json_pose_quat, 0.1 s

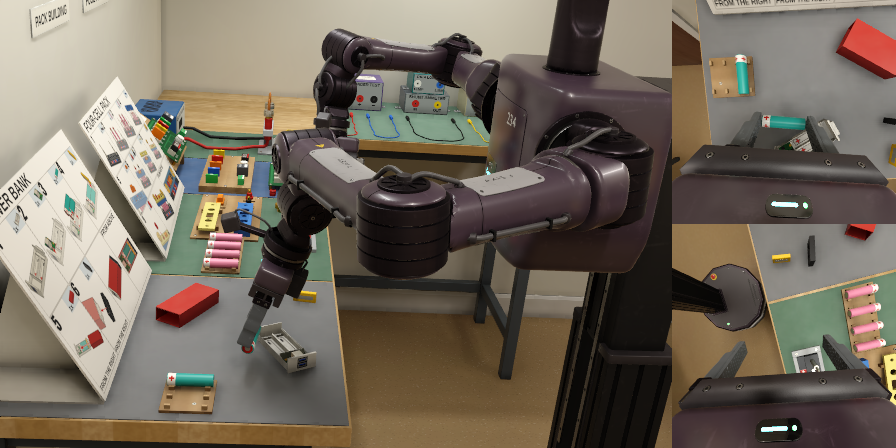R 372 -317 132, 5 29 -96, 99 -16 0, 110. L 496 73 67, 33 -4 -94, -15 -99 -1, 64. Base. Camera 479 1108 639, -9 -93 -36, -100 6 7
{"right": {"position": [0.372, -0.317, 0.132], "rotation": [0.094, -0.755, -0.639, -0.112], "gripper": 0.110}, "left": {"position": [0.496, 0.073, 0.067], "rotation": [0.008, 0.983, -0.073, 0.167], "gripper": 0.064}, "base": [0.000, 0.000, 0.000]}

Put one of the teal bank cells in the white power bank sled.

{"right": {"position": [0.372, -0.318, 0.132]}, "left": {"position": [0.474, 0.048, 0.063], "rotation": [-0.022, 0.981, 0.098, 0.166], "gripper": 0.054}}
